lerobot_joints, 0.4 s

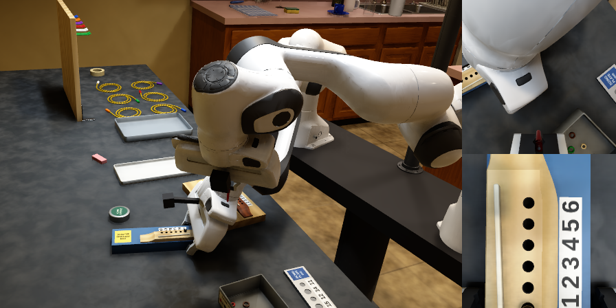R joints 40 70 -12 51 -17 46 71, 780 66 16, 44 -18 -88, -38 -92 0, 80. L joints -1 64 34 29 -10 107 -122, 765 185 219, -34 -25 -90, -64 77 3, 5. Camera 1243 836 693, -53 -72 -45, -83 56 8
{"right_j1.pos": 40.5, "right_j2.pos": 69.8, "right_j3.pos": -12.5, "right_j4.pos": 51.2, "right_j5.pos": -17.5, "right_j6.pos": 46.2, "right_j7.pos": 70.7, "right_grip.pos": 100, "left_j1.pos": -1.3, "left_j2.pos": 64.2, "left_j3.pos": 33.8, "left_j4.pos": 28.9, "left_j5.pos": -9.8, "left_j6.pos": 106.7, "left_j7.pos": -122.5, "left_grip.pos": 6}

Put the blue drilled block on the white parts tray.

{"right_j1.pos": 40.5, "right_j2.pos": 69.8, "right_j3.pos": -12.5, "right_j4.pos": 51.2, "right_j5.pos": -17.5, "right_j6.pos": 46.2, "right_j7.pos": 70.7, "right_grip.pos": 68, "left_j1.pos": -0.7, "left_j2.pos": 64.9, "left_j3.pos": 33.5, "left_j4.pos": 27.2, "left_j5.pos": -9.8, "left_j6.pos": 107.5, "left_j7.pos": -122.6, "left_grip.pos": 0}
